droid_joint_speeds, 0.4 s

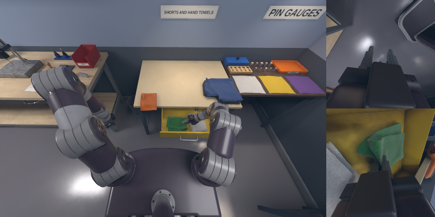R joints 22 75 39 44 -127 -57 -65, 454 -187 704, 1 71 -70, 0 70 71, 12. L joints 31 25 26 114 1 15 -86, 335 349 893, 1 0 -100, -82 -58 -1, 41. Torso joints 728. Base. Head 0 56. Camera 14 0 1592, 56 0 -83, 0 -100 0

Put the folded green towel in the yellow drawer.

[0.08, 0.02, -0.03, -0.02, -0.05, -0.05, -0.02, 0.70, 0.00, 0.00, 0.00, 0.00, 0.00, 0.00, 0.00, 0.57, 0.000, 0.000, 0.000, 0.000, 0.00, 0.00]
